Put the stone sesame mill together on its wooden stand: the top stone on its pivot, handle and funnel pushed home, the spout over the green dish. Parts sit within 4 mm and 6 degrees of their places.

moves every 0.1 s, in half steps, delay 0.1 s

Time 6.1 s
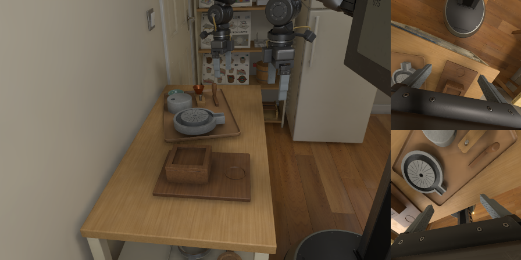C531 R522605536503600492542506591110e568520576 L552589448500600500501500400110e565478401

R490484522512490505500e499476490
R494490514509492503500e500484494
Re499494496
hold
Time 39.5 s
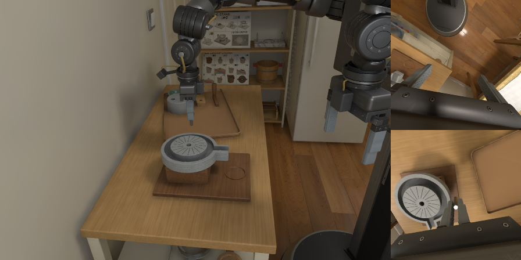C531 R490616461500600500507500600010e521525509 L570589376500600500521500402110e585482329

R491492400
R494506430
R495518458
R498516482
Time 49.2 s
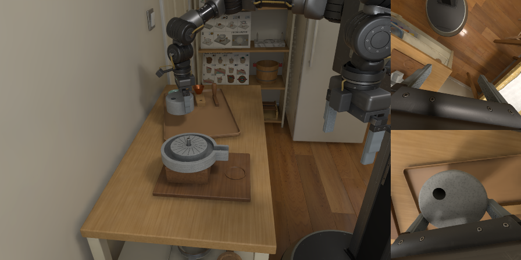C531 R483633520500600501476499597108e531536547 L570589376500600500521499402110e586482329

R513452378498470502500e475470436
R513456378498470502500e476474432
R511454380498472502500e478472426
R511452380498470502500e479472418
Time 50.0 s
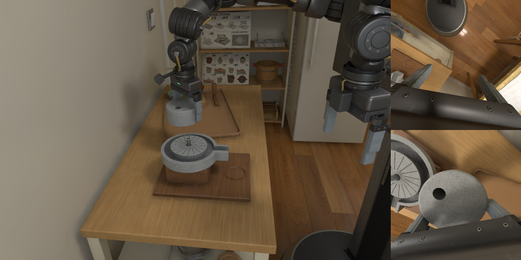C531 R487619476501600500441500581108e522526518 L570589376500600500521500402110e586482329

R512462388498472502500e500476405
R511472400500474502500e502488411
R508484411498478502500e505492421
R508506441498486500500e502508447
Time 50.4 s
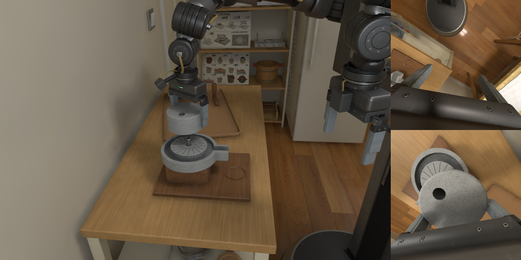C531 R490612450501600501425500566108e522523499 L570589376500600500521500402110e586482329

R505518469498492502500e499516472
R503514492e497514492
Re500502500
R500490502
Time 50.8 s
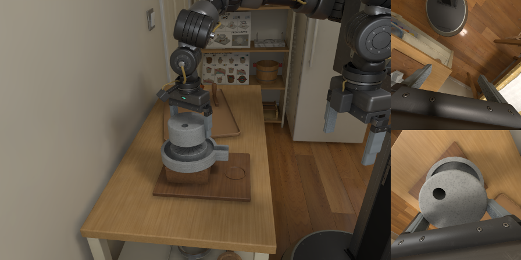C531 R491616442501600501420500560108e522526490 L570589376500600500521500402110e586482329

hold
hold
hold
hold
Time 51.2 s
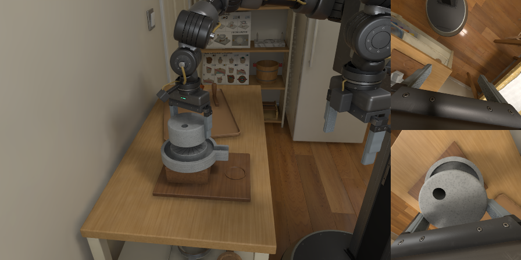C531 R491616442500600500420500560108e522526491 L570589376500600500521500402110e586482329

R502488500
Re502492500
hold
hold
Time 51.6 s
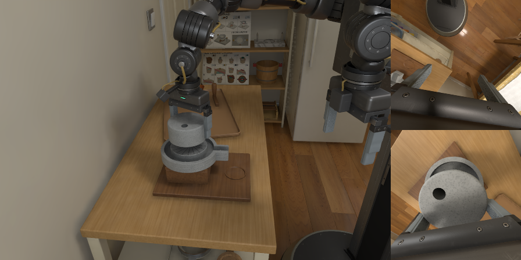C531 R491615442500600500420500560108e522525491 L570589376500600500521500402110e586482329

hold
hold
hold
R504492502
R504496502496500502500
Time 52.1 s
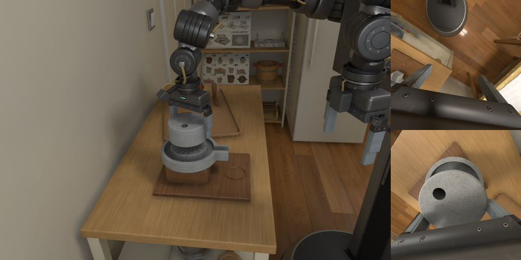C531 R491616442500600500420500560108e522525490 L570589376500600500521500402110e586482329

R504500500
R502502500498500500500
R502504500
R502504500
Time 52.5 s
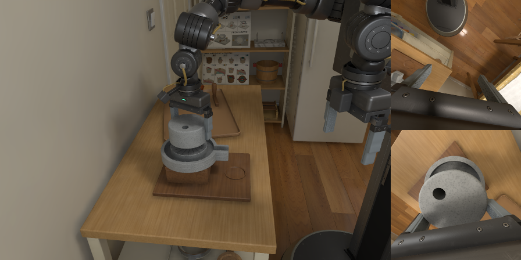C531 R491617442500600500420500560108e522526491 L570589376500600500521500402110e586482329

R502504500
R502502500
R502502500
R502502500
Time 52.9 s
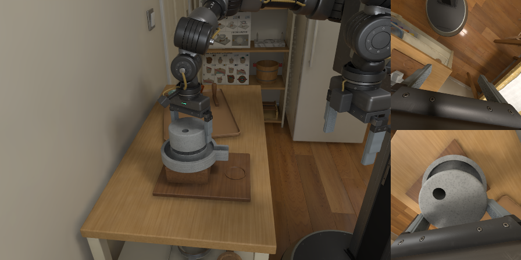C531 R491620442501600500420501560108e521528491 L570589376500600500521500402110e586482329

R502502500
R502502500
R502502498
hold
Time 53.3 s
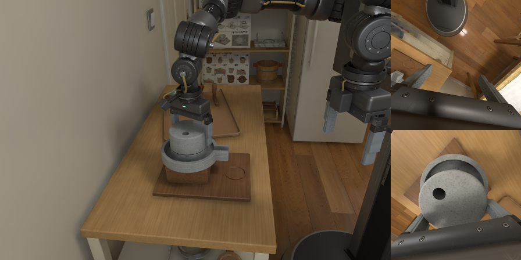C531 R491622442500600500420500561108e521530491 L570589376500600500521500402110e586482329

hold
hold
R502494500498500500510
R502500500500500500500
hold
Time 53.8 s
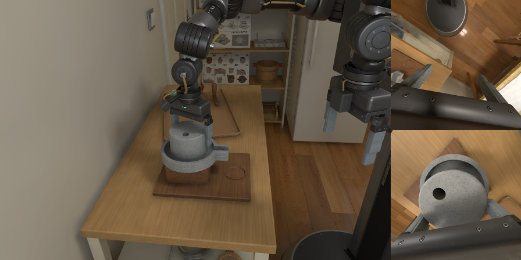C531 R491623442500600500420500560108e521530491 L570589376500600500521500402110e586482329

hold
R502500502
hold
hold
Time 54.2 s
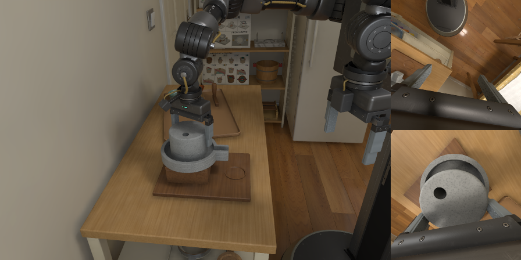C531 R491623442500600500420500560110e521530490 L570589376500600500521500402110e586482329

hold
hold
R500500500
hold
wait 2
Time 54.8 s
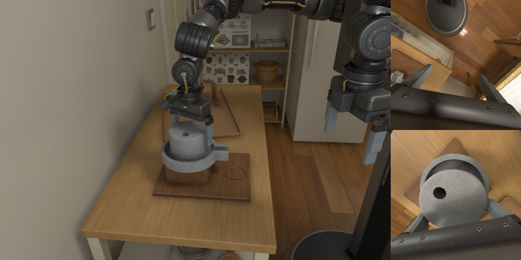C531 R491623442500600500420500561110e521530491 L570589376500600500521500402110e586482329

hold
R504470504e503476506
R507442507e506454513
R507424511
R510432517500500500460
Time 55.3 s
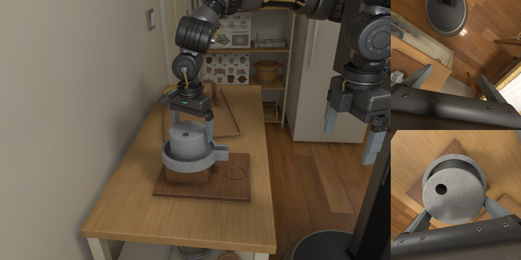C531 R492617442500600500420500561110e522526492 L570589376500600500521500402110e586482329

R511454545500506500460
R515480577500514500460
R518502609500520498464
R522512626500522498500
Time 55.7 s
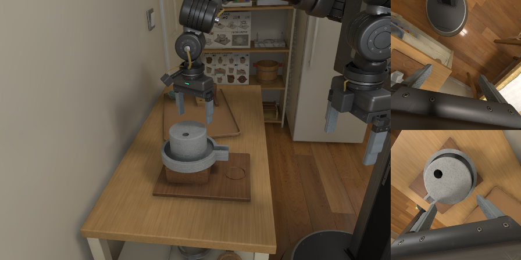C531 R494608450499600500423500564087e522519502 L571589376500600500521500402110e586482329

R525518638500524498500
R527518636500524500500e526508628
R527518636500526500500e536506623
R525518634502526500500
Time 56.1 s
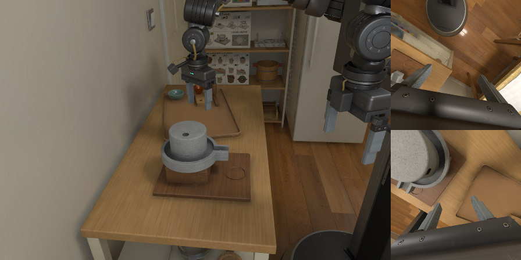C531 R498611477500600499434500575066e525521528 L570589376500600500521500402110e586482329

R525518638502526498500
R525518638500524500500
R525520638500524500500
R525520636500524500500
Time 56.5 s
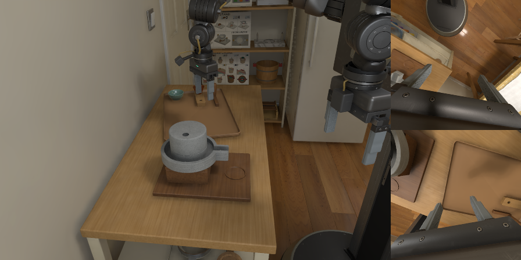C531 R503614504500600500449500586065e535524551 L570589376500600500521500402110e586482328

R525518636502524498500
R527518636502524500500e576520584
R525518634500526500500e579518578
R525518636500526500500
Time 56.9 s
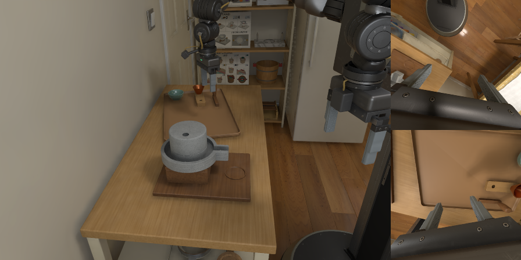C531 R508618531500600500463500593065e549529571 L570589376500600500521500402110e586482328

R525520636502524500500
R525520632502524500500
R524522624502522500500
R520522610500520500500
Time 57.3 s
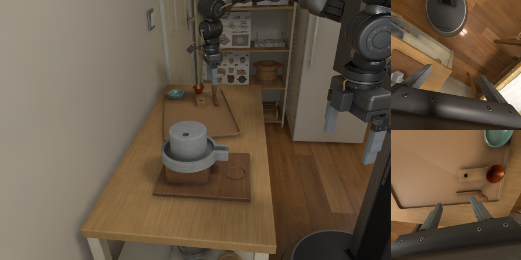C531 R513622558500600499480501598065e564534583 L571589376500600500521500402110e586482329

R515526581502514500500
R507528549502510500500
R502520522
R501508506
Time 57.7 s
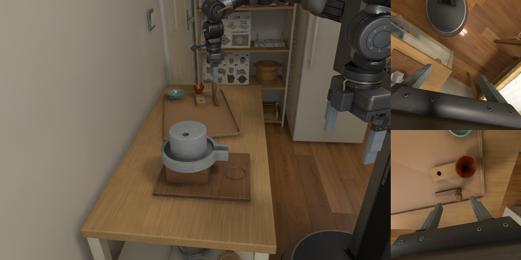C531 R516628576500600499491501600065e571538587 L571589376500600500521500402110e586482329

hold
hold
hold
hold
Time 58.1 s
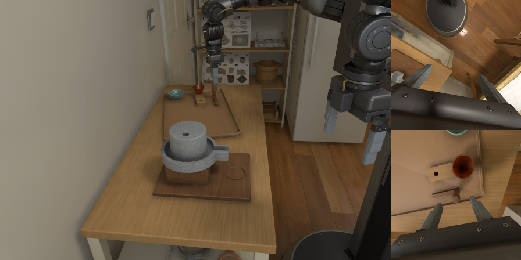C531 R516629576500600500492500600065e571538588 L570589376500600500521500402110e586482329

hold
R498500498
R498500498
hold
hold
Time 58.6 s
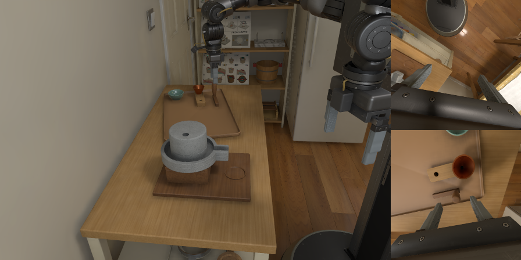C531 R516629576500600500491500600065e571538587 L570589376500600500521500402110e586482329

R500514500500500500476
R502530502
R502552502
R500562500
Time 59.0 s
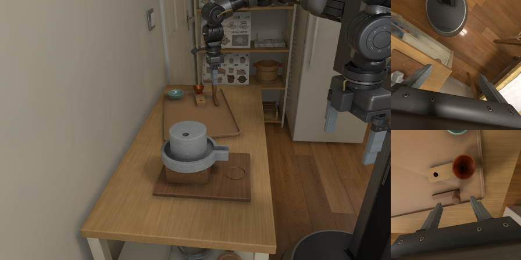C531 R516631576501600500491500600058e570539587 L571589376500600500521500402110e586482329

R500552500
R500530500e498518500 Le500500500
hold
R502502500
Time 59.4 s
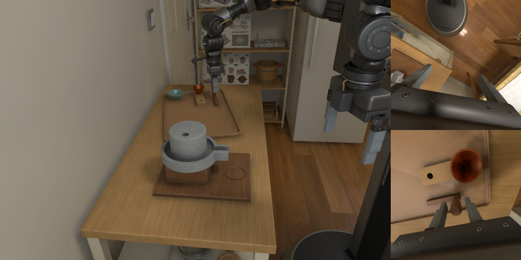C531 R515641576501600500491500600041e568542586 L570589376500600500521500402110e586482329

hold
R500500498500500502460
R500500500500500500460
R500500500500500500460
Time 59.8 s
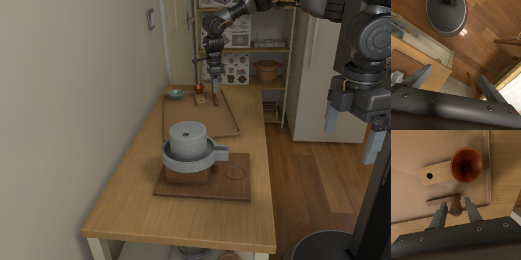C531 R516642576500600500492500600041e568543586 L571589376500600500521500402110e586482329

hold
R500500500500500500474
hold
hold
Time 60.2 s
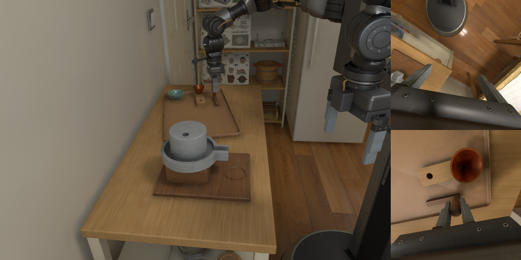C531 R516642576500600500492500600021e568543586 L570589376500600500521500402110e586482329

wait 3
R500482500
R499466494
R493456469500502500500
R487458435500504500500
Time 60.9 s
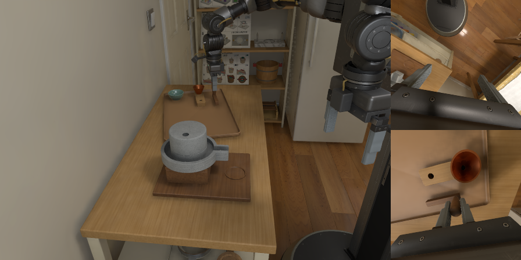C531 R515639576500600500492500600021e569542587 L570589376500600500521500402110e586482329

R478460406500506500500
R476462388500508500500
R473462380500510498500
R472462376500510498500e432476451
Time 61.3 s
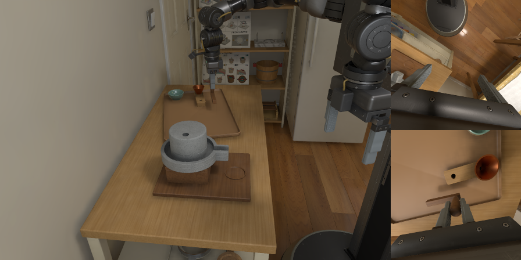C531 R513632563500600500495500600021e563540583 L571589376500600500521500402110e586482329

R472464376498508500500e429468441
R472464376498508500500e428460433
R474464378500508500500e430460427
R472464376500508500500e431460419
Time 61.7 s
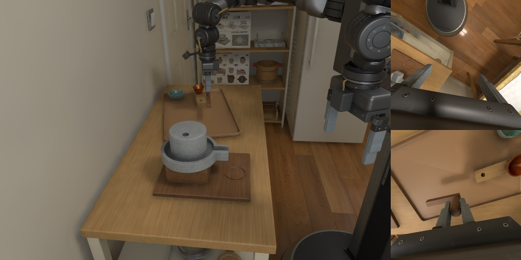C531 R507624536500600500502500600021e550534572 L570589376500600500521500402110e586482329

R472464378500508500500e436460414
R472462378498510500500e440464408
R475464380500510500500e446470407
R474464378498508500500e450460397
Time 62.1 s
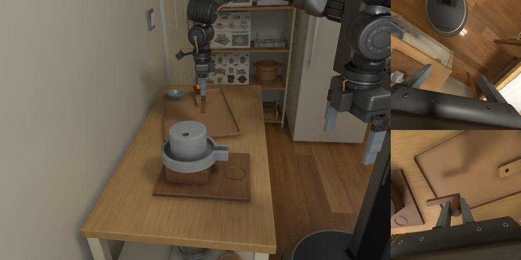C531 R501616511500600500508500600021e537526555 L570589376500600500521500402110e586482329

R475466386500508500500e459462400
R476470396500506500500e468468407
R480476412500506500500
R484480425498504500500
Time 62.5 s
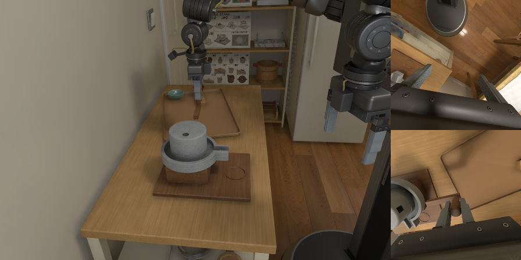C531 R497610488500600501514499599021e528519535 L570589376500600500521500402110e586482329

R490488443
R492496461
R496500478
hold
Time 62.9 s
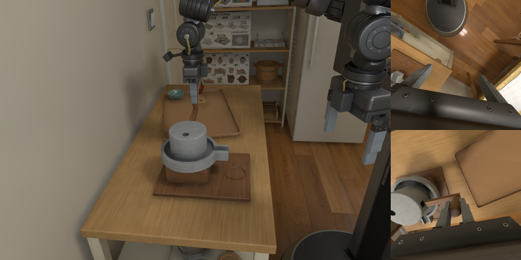C531 R494607476500600500515500599021e525518524 L570589376500600500521500402110e586482329

hold
hold
hold
hold
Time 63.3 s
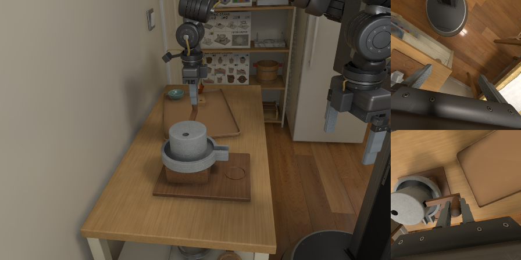C531 R494607475500600500515500599021e525518523 L570589376500600500521500402110e586482329

R502500498
R502500496500502500500
R501498494
R499498492
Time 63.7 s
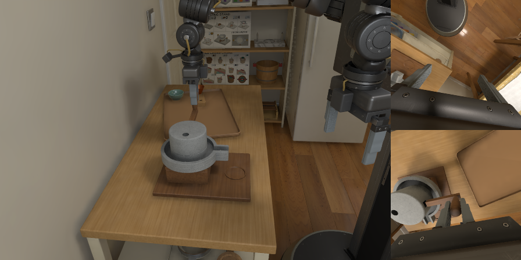C531 R494607474500600500516500599021e525518523 L570589376500600500521500402110e586482329

R499498488
R498500486
R498500486
R499500488
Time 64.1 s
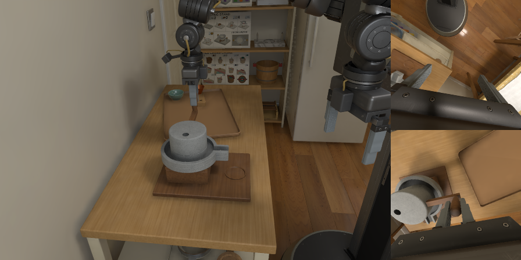C531 R494607472500600500516500599021e525518521 L570589376500600500521500402110e586482329

R499500488
R499500488
R499498488
R499498488
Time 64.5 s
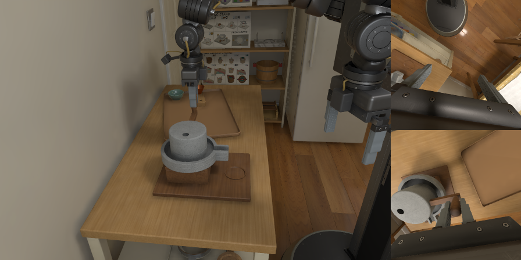C531 R493607469500600500516500599021e524518519 L570589376500600500521500402110e586482329

R499500488
R498500486
R499500488
R499498488
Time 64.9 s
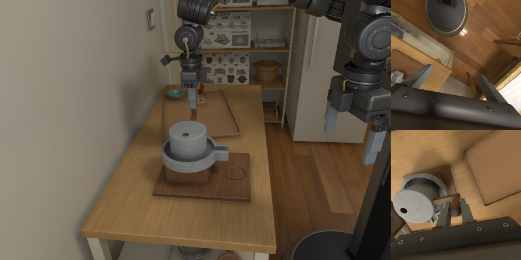C531 R493607467500600500516500599021e524518517 L570589376500600500521500402110e586482329

R499498488
R499500488
R496500486
R497500488
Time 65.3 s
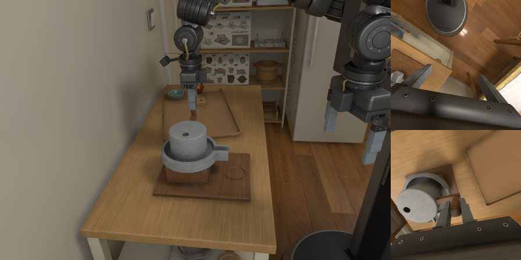C531 R493607465500600500516500599021e523518514 L570589376500600500521500402110e586482329

R499498492
hold
hold
hold
R500500498500500500520
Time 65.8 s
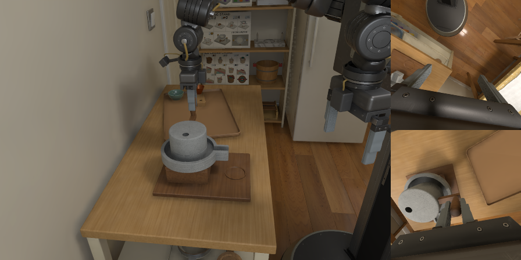C531 R492607464500600500516500599021e523519513 L570589376500600500521500402110e586482329

hold
hold
hold
hold
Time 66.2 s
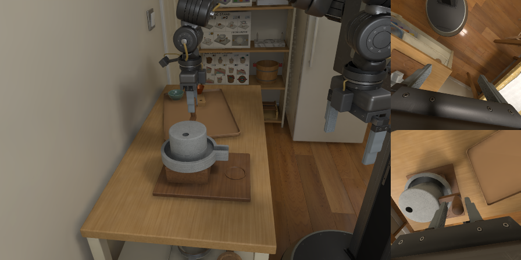C531 R492607463500600500516500599041e523519512 L571589376500600500521500402110e586482329

hold
hold
hold
R502500502
hold
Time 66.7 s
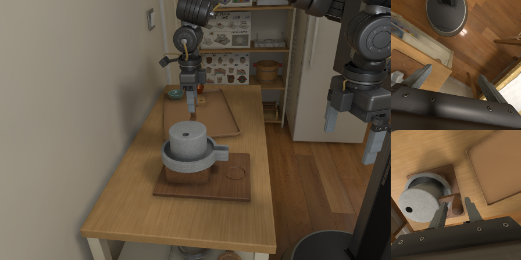C531 R492607463500600500516500599041e523519513 L571589376500600500521500402110e586482329

hold
R500498500
hold
hold
R500478500e508472497
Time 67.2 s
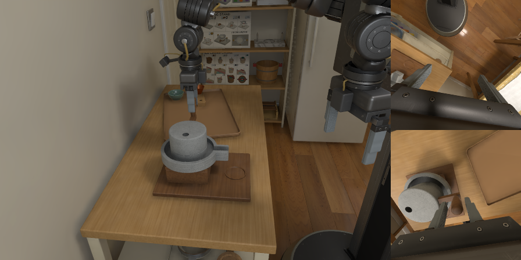C531 R493607464500600500516500599041e523518513 L570589376500600500521500402110e586482329

R500454500e513452494
R502438500e516448496
R502438504500500500540e516454502
R503442526500500500540e517462522
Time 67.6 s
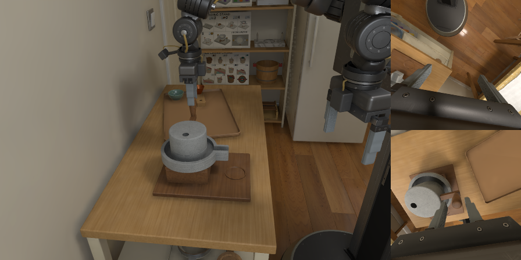C531 R492600464500600500516500599041e525511512 L570589376500600500521500402110e586482329

R502454554500500500540
R504484590500500498539
R505514614
R506534628
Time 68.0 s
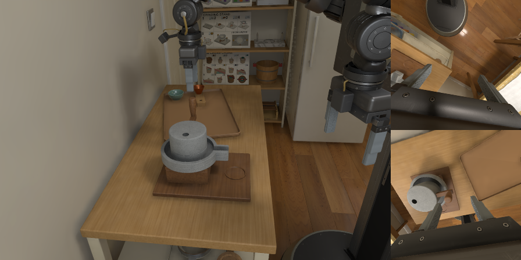C531 R493591473500600500516500599076e529506521 L571589376500600500521500402110e586482329

R506540630
R508542626e533524597
R508542626e536524591
R508542626e537526584
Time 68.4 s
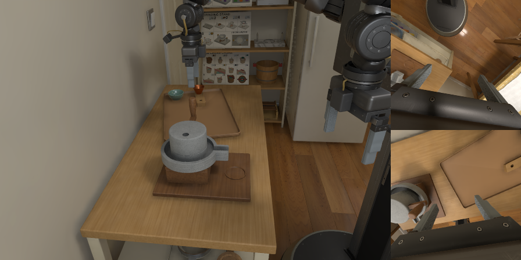C531 R494599498501600500516500599086e533511541 L570589376500600500521500402110e586482329

R506544628
R506544628
R506544628
R508542626500500502500
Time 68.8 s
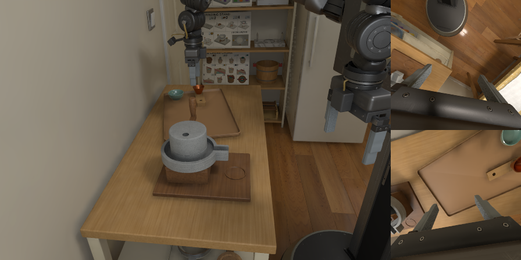C531 R495607524501600500516500599086e541517558 L571589376500600500521500402110e586482328

R508544628e543544562
R508542626e540544554
R506544626e535546544
R506544626e530540535
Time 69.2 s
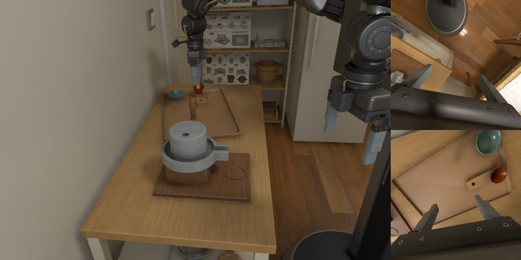C531 R496616549500600499516501599086e549525570 L571589376500600500521500402110e586482328

R505544622e523544528
R507542614e516542520
R505542602e509538513
R504540572e503532506
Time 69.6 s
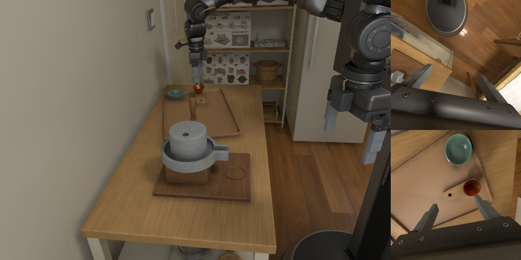C531 R497625573500600499516501599086e554534576 L570589376500600500521500402110e586482329

R500536540e496526496
R500520516e498516498
Re500506500
hold
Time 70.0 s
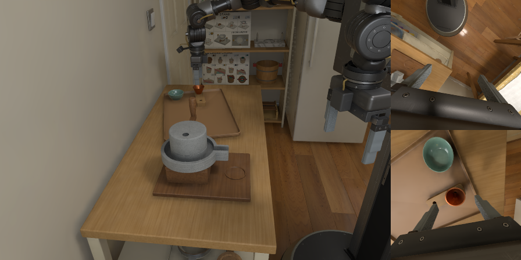C531 R498632584500600499516500599086e554539576 L570589376500600500521500402110e586482329

R500498498
hold
hold
hold
R498500498
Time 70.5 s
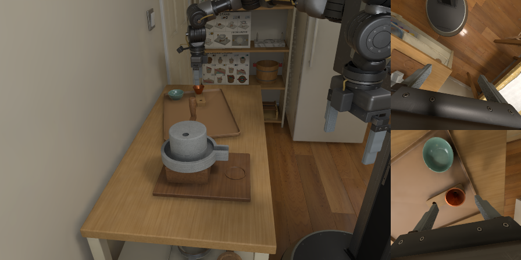C531 R498632584500600500516500599086e554539576 L570589376500600500521500402110e586482329

hold
R500500498
hold
hold
hold
